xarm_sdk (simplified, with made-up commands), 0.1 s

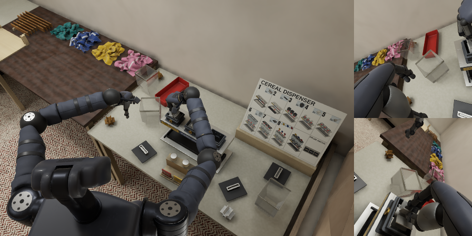R 710 -139 248, 9 1 -100, 54 84 6, 0, tips 15 39 124, 24 51 126, 6 52 125, -10 43 56, -22 42 50. L 651 69 308, 0 1 -100, -100 3 0, 77, tips 15 -1 124, 24 -92 126, 6 -93 126, -10 -40 66, -22 -39 59. Base. Camera -195 -320 1337, 61 11 -78, 12 -99 -5
right.set_servo_cartesian([709.6, -138.9, 248.5, 176.4, 4.1, 147.3])
right.set_gripper_position(0)
right.move_thumb(14.9, 38.6, 124.1)
right.move_index(23.9, 50.9, 125.6)
right.move_middle(6.0, 52.1, 125.0)
right.move_ring(-10.1, 43.4, 55.6)
right.move_little(-22.1, 41.9, 50.4)
left.set_servo_cartesian([650.8, 69.2, 308.1, -179.8, 0.3, -92.0])
left.set_gripper_position(678)
left.move_thumb(14.9, -1.0, 124.5)
left.move_index(23.7, -92.2, 125.6)
left.move_middle(6.4, -92.9, 125.5)
left.move_ring(-9.7, -40.1, 65.7)
left.move_little(-21.5, -39.3, 59.4)
base.move(0.0, 0.0, 0.0)

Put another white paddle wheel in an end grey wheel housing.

right.set_servo_cartesian([713.1, -140.6, 246.2, 176.5, -0.5, 147.3])
right.move_thumb(17.1, 55.3, 117.8)
right.move_index(21.7, 42.2, 122.6)
right.move_middle(5.5, 45.0, 120.9)
right.move_ring(-10.3, 43.6, 55.5)
right.move_little(-21.4, 41.0, 51.1)
left.set_servo_cartesian([651.0, 69.3, 308.0, -179.8, 0.3, -92.0])
left.move_thumb(14.9, -1.1, 124.5)
left.move_index(23.8, -92.0, 125.6)
left.move_middle(6.4, -92.7, 125.5)
left.move_ring(-9.8, -40.7, 64.9)
left.move_little(-21.3, -39.2, 58.8)
